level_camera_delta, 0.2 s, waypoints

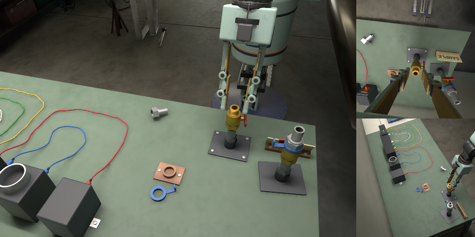R 127 498 548, -11 94 -33, 94 0 -33, 46. Base. Camera 680, -4 71 70, 100 6 0

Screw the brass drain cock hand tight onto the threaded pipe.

R499500499506493500500
